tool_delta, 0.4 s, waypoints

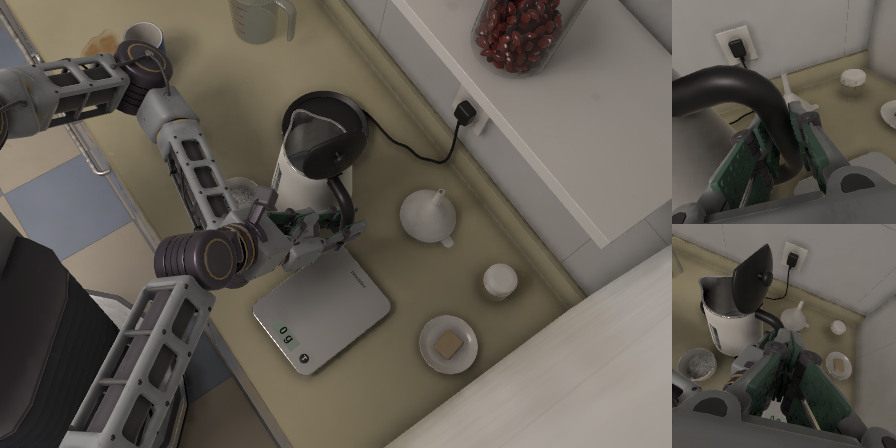R 29 964 374, 56 67 48, 66 -1 -75, 0. L 120 1147 451, 82 37 43, 48 -6 -87, 22. Camera 1299, 8 93 36, 100 -8 0

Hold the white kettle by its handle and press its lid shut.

R494492522512492490500 L472513495499500506478
